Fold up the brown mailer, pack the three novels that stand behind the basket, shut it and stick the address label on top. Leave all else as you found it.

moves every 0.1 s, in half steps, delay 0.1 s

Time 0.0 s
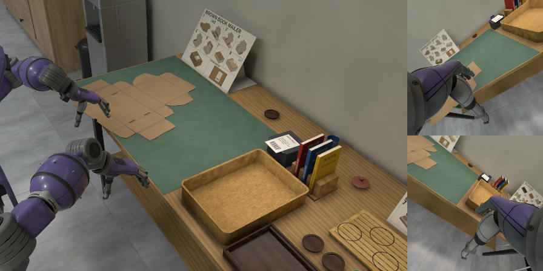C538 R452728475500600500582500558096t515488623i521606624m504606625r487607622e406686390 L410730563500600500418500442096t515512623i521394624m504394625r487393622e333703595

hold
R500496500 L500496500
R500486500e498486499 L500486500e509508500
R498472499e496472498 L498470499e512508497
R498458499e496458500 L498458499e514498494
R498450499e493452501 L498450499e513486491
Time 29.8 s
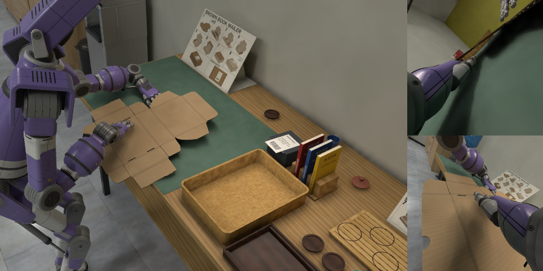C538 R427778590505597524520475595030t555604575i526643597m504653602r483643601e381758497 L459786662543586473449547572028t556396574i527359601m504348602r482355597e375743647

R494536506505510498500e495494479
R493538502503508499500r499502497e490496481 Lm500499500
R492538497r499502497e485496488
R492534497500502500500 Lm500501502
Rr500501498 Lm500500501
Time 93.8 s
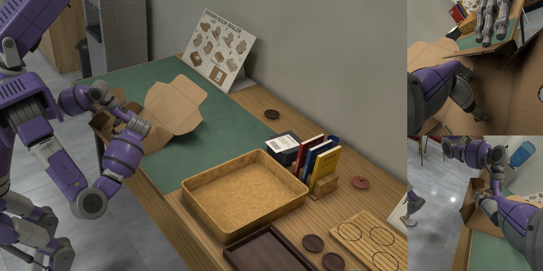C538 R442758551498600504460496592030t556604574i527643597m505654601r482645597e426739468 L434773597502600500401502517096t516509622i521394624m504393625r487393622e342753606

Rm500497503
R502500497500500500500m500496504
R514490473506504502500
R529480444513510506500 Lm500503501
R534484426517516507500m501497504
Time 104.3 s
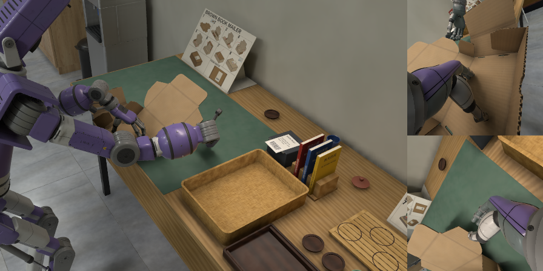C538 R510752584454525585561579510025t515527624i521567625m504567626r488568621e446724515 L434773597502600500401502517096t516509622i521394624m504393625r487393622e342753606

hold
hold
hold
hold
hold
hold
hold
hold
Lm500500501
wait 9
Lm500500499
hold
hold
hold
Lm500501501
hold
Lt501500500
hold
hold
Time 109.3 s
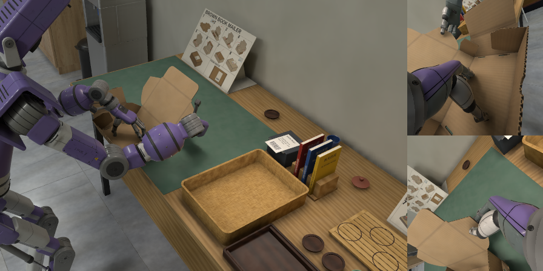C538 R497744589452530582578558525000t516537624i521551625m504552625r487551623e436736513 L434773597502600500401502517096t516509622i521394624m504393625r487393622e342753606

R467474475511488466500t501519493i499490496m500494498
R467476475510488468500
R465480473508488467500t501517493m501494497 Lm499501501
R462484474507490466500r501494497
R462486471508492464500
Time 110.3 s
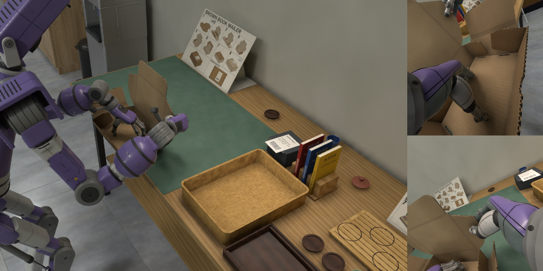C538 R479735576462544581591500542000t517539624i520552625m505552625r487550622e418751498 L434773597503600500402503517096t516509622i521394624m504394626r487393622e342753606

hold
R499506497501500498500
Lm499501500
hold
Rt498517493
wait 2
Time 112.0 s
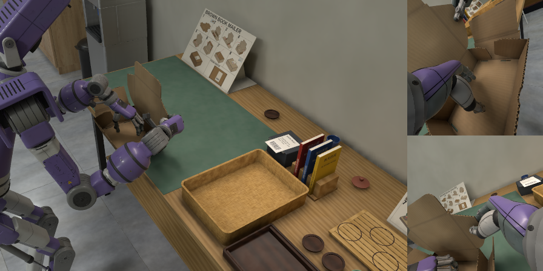C538 R476735573465542584590491542000t516539624i520552625m505551625r487549622e412754495 L434765597502600500401502517071t515493625i521407625m504406625r487407622e344752607

Rt496516493i500490496 L478446536489506495500t500498500i500506500m500505500r500505500
L463438554483508493500t500498500i500501500m500499500r500504500
L454430563478508492500t501485499i500508500m500501500
L451426568476506493500t500499500i500502500r500501500
L447426570473504496500t500494500i500505500m500504500r500501500e484478540
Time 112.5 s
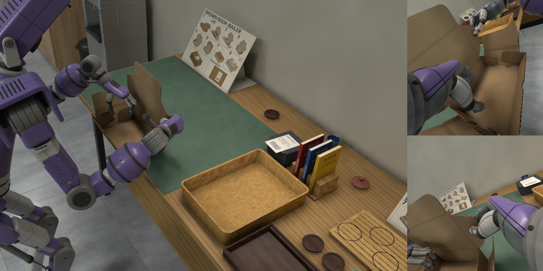C538 R476735573465542584590491542000t516539623i521552625m505551625r487549622e412754495 L426749608507599487403510521054t515484624i521417625m504413625r488415622e342749616

L445432569475504497500t500508500i500498500m500502500e486478539
L444444571481508496500t500505500e473472547
L447464570491514492500e452468549
Rt495516494i499491496r502494497 L451482568499518484500e446476536
L454504563505522479500e451490515
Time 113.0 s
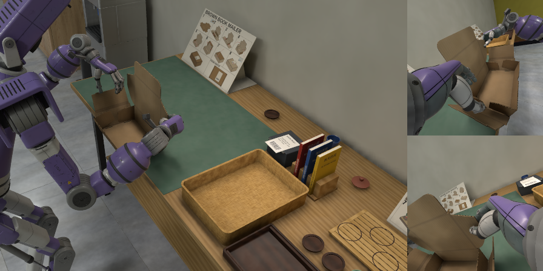C538 R476735573465542584590491542000t516539623i521552625m505551625r487549622e412754495 L412735625511595471406519527059t515490624i521416625m504416625r488415622e335742627

L459516559510522475500e458502500
L463524557512522472500
L461530556513522470500
L461540553509520472500
L464546548505518475500
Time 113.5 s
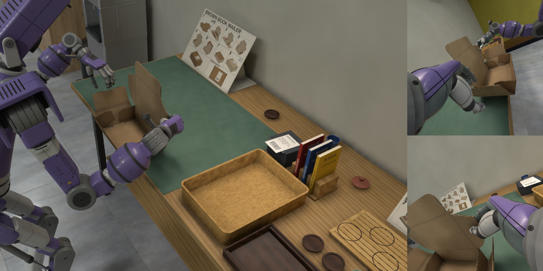C538 R476735573465542584590491542000t516539624i521552625m505551625r488549622e412754495 L402740641529592476420538547060t515490624i521416625m504416625r488415622e323742628

L473552532500514478500
L483554515495512479500
L495558494488512482500
L501560481483512483500
L505542482485508490500
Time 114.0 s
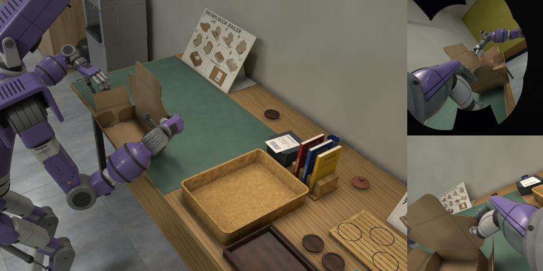C538 R476735573465542584590491542000t516539624i521552625m505551625r488549622e412754495 L398753645543584467435555553060t515490624i521416625m504416625r488415622e320745623

L503516492
hold
hold
hold
L518496502500504500500
L535490505500510500500
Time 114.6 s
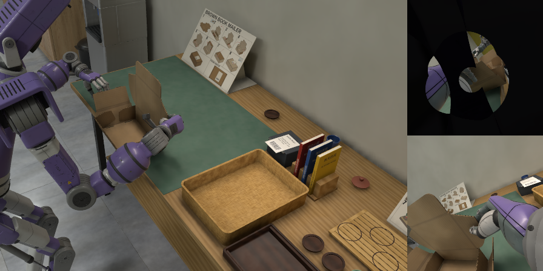C538 R476735573465542584590491542000t516539624i521552625m505551625r488549622e412754495 L398757643545581462438559552060t515490624i521416625m504416625r488415622e321747621

L540480498500518500500
L533474487500524500500
L530470477502526501500e532474532
L530472470502522501500e525476527
L531474466502518501500e518480520
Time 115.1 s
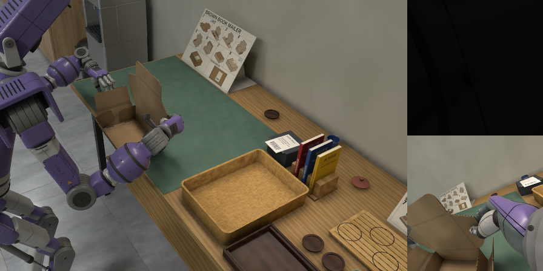C538 R476735573465542584590491542000t516539624i521552625m505551625r488549622e412754495 L407752640538581455448559562059t515490624i521416625m504416625r488415622e331742627

L529480462502514501500e515486513
L530484460502510501500e515494506
L530490457502508501500
L530494457502506501500
L528498459502504501500m500499500
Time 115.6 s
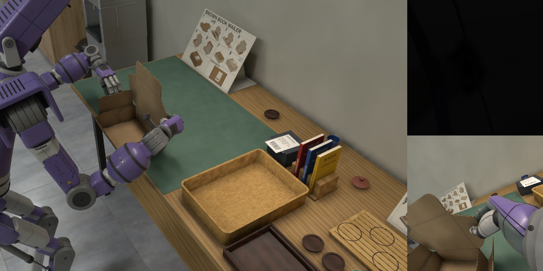C538 R476735573465542584590491542000t516539624i521552625m505551625r488549622e412754495 L413747632531582453454557568059t515490624i521416625m504416625r488415622e335740630

Rt494516493i500492497 L528506459503502502500
L527516460503500502500
R497504501498500499500 L524526465505500503500
R494504498501500496500 L520532468507500505500
R494504498503500495500 L514538476511500505500i500497500
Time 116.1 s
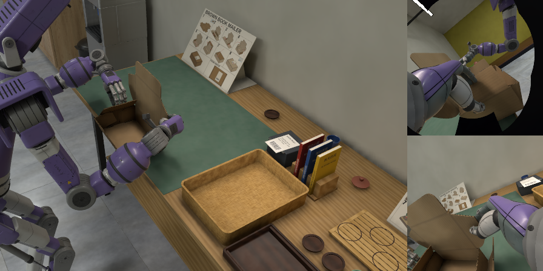C538 R476735573465543583590490542000t515539624i522552625m505551625r488549622e412754495 L421749621528584454455554571059t515490624i521418625m504416625r488415622e339742626

R495506497502500497500 L510542482513500506500
R497506498501500498500 L506544492513500509500
L502542497515500510500i500501500m500500501
L500530500i500501500
Lm500502501
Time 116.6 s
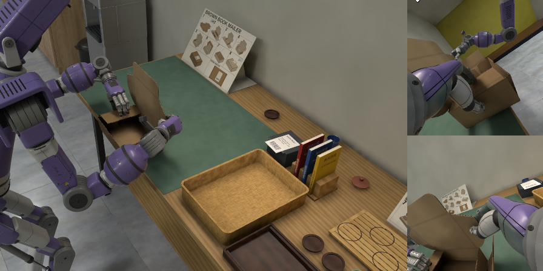C538 R474735572467542584590486542000t515539624i522552625m505551625r488549622e409755494 L423759617523590463452543576061t515490624i521415625m504414625r488415622e340743625

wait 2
R502504501t497508497i499496498m500497498r501497498
R504502498t500501500i500499500m500499500r500499500 Li500502500m500503501
R507498490t500499500i500501500m500501500r500501500
R510492482t500498500i500502500m500502500r500502500
R515484471i500502500m500503500r500502500
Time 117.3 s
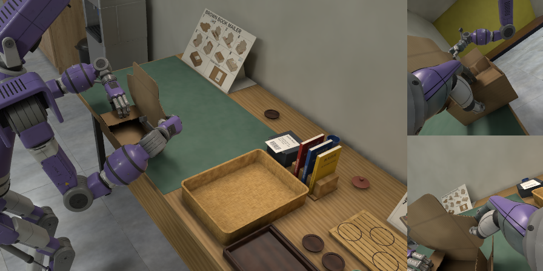C538 R475735572467542584590487542000t516537624i522553626m505552625r488550622e410755494 L423761617523591465452542577061t515490624i521416625m504414626r488415622e339743625

R518482464t500498500i500503500m500503500r500503500 Lm500504500
R511490464499494494500t500492500i500510500m500510500r500508499
R503500463499488487500t500486500i500514500m500515500r500519500
R495510468499482480500t500482500i500518500m500518500r500523500
R495516468498476474500t499481500i500518500m500519500r500522500 Lm501504499
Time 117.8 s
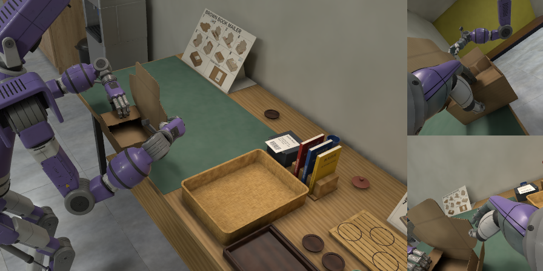C538 R477732563465544583587483546018t516530624i522563626m505562625r488560621e413753488 L423761617523591465452542577060t515490624i521416625m504415626r488415622e339743624

R493520468498474472500t499484500i499515500m499516500r500515500 Lm501505499
R494520467498474472500t500491500r500510500
R493522468498476472500r500505500
R494524469499476470500
R495526472500476468500
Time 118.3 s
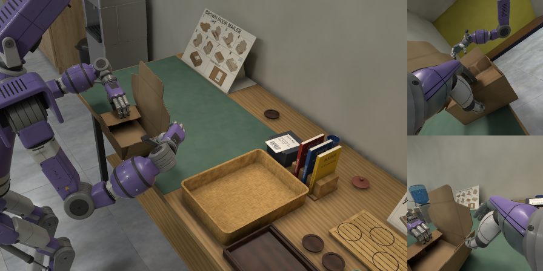C538 R475737554460555574569465563059t515509624i521584626m504584625r488584622e415751482 L423761617523591465452542577060t515490624i521416625m504415625r488415622e339743624

R497526473498478467500 Li501500501m500505500
R497526473498478467500
R497526473497478469500 Lm500506500
R497526473497478469500 L499504502
R497526476497478466500 Li500500499
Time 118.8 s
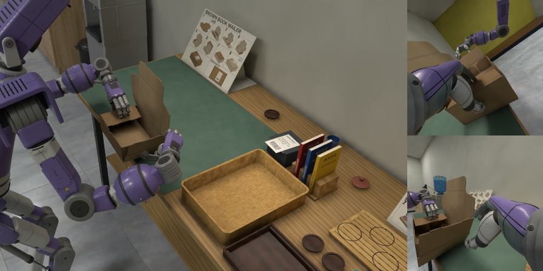C538 R474744547464566565542449575060t515509624i521584626m504584625r488585622e417749479 L423761617522591465452542577060t515490624i522416626m504415626r488415622e339743624

R496528478497478466500 Lm500506499
R495528479498478467500 Li499500499
R494528484499478470500
R492528487499478470500
R488526492502476470500
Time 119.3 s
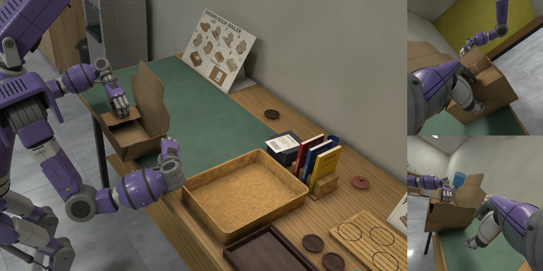C538 R473751541473577558511443581060t515509624i521584626m504584625r488585622e419747477 L423761617523591465452542577060t515490624i521416625m504415625r488415622e339743624

R485526497503474471500
R482524502505474472500
R479522505505476475500
R487514505505484486500
R496504502502492494500
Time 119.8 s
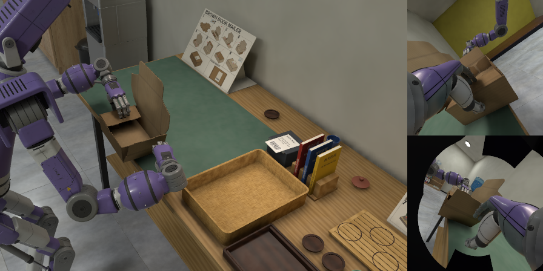C538 R470758540481581556478441578060t515509624i521584626m504584625r488585622e419747477 L423761617522591465452542577060t515490624i521416625m504415625r488415622e339743624

hold
R500500500
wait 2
R499500502
Lm500506500
hold
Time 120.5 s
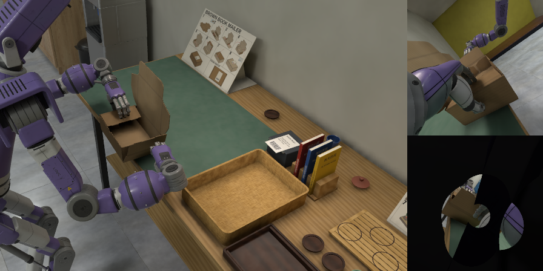C538 R469759540481581556474441577060t515509624i521584626m504584625r488585622e419747477 L423761617522591465452542577060t515490624i521416625m504415625r488415622e339743624

hold
R483490510500504500500e482512505
R468478519500506500500
R467470526500498500500
R481468531500486500500
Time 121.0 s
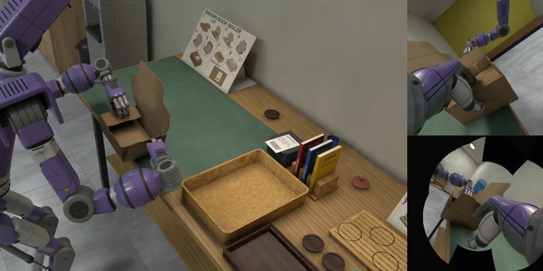C538 R465756543483581556476441577060t515509624i521584626m504584625r488585622e416749477 L423761617523591465452542577060t515490624i521416625m504415625r488415622e339743624

R488472535499480502500 Lm500506499
R487472540500478500500
R483476542498480499500
R479478544498484499500
R478484546498490499500 Lm500504500
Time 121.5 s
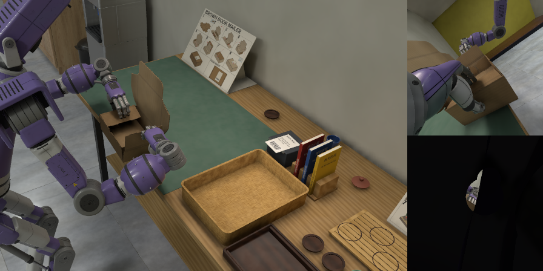C538 R460749552474582551463443573060t515509624i521584626m504584625r488585622e422747483 L423761617522591465452542577059t515490624i521416625m504417625r488415622e339743624

R477490545498492499500
R474494548498494499500 Lm501503500
R475498546498496499500
R475506543497498498500
R477516540497500498500 Lm500502500
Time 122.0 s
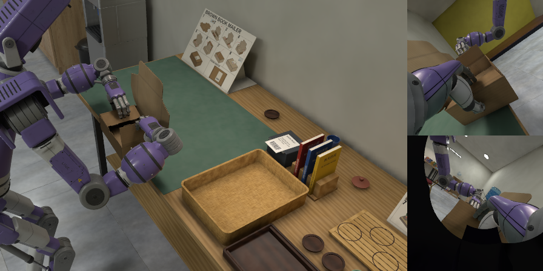C538 R454747564472583548458444572060t515509624i521583626m504584625r488585622e424747489 L423761617522591465452541577058t515491624i521416625m504419625r488415622e339743624

R478524536495500497500
R480532532492500497500i500502499 Lm500499500
R486538524489500495500 L500498500m500499500
R490542518488500492500i501503500 L500496500m500498500
R495544507487500491500i500501500 L502494501
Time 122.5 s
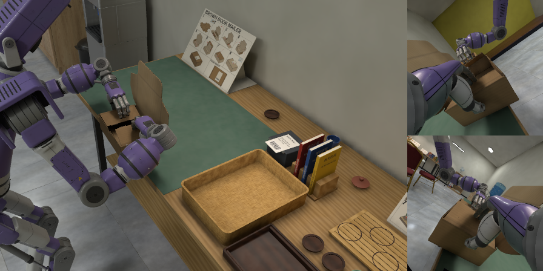C538 R450754572474587542456451575061t515509624i521584625m504585625r488585622e422749493 L422761617522591465452541577059t515491624i521416625m504418625r488415622e339743625

R499542502484500491500 L502492501
R501526498i500499500 Lm499499501
R503510499495500497500m501497500
hold
R500502500m501496500
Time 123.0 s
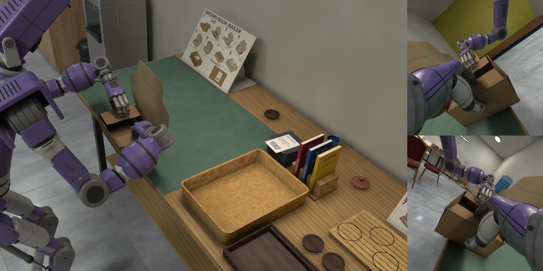C538 R449761572479591535453459578062t515509624i521585625m504587625r488585622e421749493 L423759617522591465452541577060t515491624i521416625m504415626r488415622e340743625

Ri500498500
Rm500496500
Rm500496500
R501502503497500498500t500504500m500499500r500497500 L503502499503500502500t500497500i500504500r500503500
R500500514487500491500t500506500m499500500r500495500 L508506498513504509500t500495500i500506500r500505500
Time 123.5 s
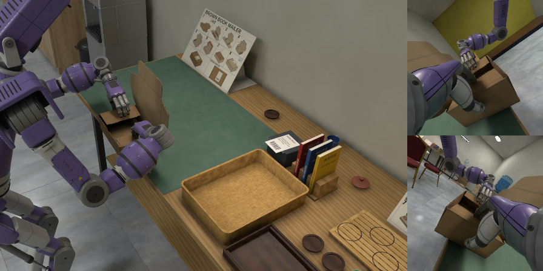C538 R449761572479591535453459579061t515509624i521584625m504585625r488585622e421749493 L423760617522591465451541577060t515491624i521416625m504415626r488415622e340743625

R499500526476500486500i500500501m500501500r500495500e518490527 L514510500524506514500t500499500r500505500
R499506523471500482500t500504500r500495500 L512514501529504518500t500499500i500500501m501501499r500505500
R499514512471500482500t500504500r500495500 L506518499529502518500t500492499i500503500m501503499
R499516502471502482500t500507500i500495500m500498500r500499500 L501518498529500518500i500503500
R500516500471502482500r500501500 L500516500531500519500t500493500i500504500m500503500r500502500
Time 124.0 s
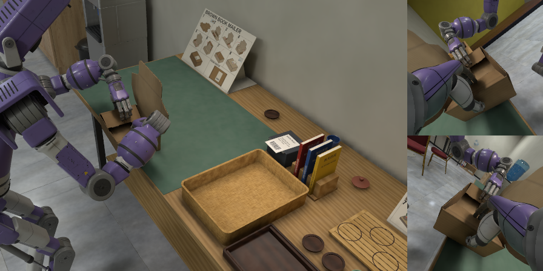C538 R449763575492599515450483585055t515515624i521584626m504586625r488578622e425747497 L424763618509598485450517585052t515487624i521421625m504417625r488422622e344740628

R500516500470500484500i500495500m500497500r500501500 L500514500529500518500t500494500i500504500m500503500r500503500
R502514501470500484500t500505500i500495500m500497500r500499500 L500514500529500518500t500495500i500505500m500503500r500504500
R500510500473500483500t500505499i500495499m500497499r500499500 L499512502527500517500t500495500i500504500m500504500r500504500
R501508498476500486500t500505499i500496499m500496500 L499508502524500514500t500495500i500504500r500503500
R502506497481500489500t500505499i500496499r500499500 L498506503519500511500t500495500i500504500m500503500r500503500
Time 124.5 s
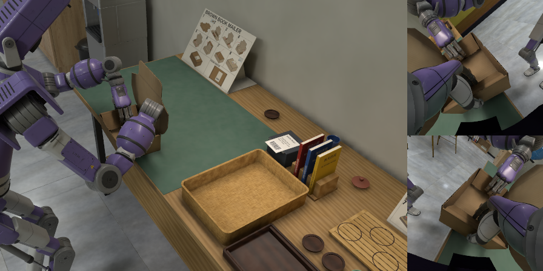C538 R450766574506599489450513586044t515521624i521578625m504582625r488578622e430743501 L423766619493599511450487585040t515480624i521426625m504422625r488427622e348737630

R502504497488500492500i500496500m500497500e516488499 L498504503513500506500t500495499m500503500r500503500
R503500495506500502500i500495500m500498500e513490477 L497502505495500497500t500495499i500504500m500504500r500504500
R505498493521500512500m500498500r500499500 L495500507479500488500i500505499
R506500492529500518500t500502500 L494500508473500483500t500496500i500506499m500503500r500501500
R506502492531500519500t500503500m500498500r500499500 L496502509471500482500r500502499
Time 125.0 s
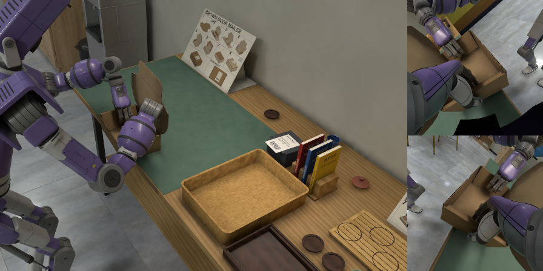C538 R451766573505599491450510586037t516525623i521576625m504578625r488577622e432741499 L423766620495600508449490586032t515475623i521429625m504427625r488430622e348736630

R507502490529500518500t500503500r500499500 L496502509471500482500t500497500i500506499m500502500
R507504490529500518500t500503500i500495500m500498500 L496504509471500482500t500496499i500506499m500502500
R506504492529500518500r500499500 L496504509471500482500t500495499i500507499m500503500
R504504491530500516500t500502500m500498500 L493506510471500482500t500494499i500507499
R507506490529500515500t500502500i499494499m500498500r500499500 L493506510473500483500t501494499i500508499m500503500
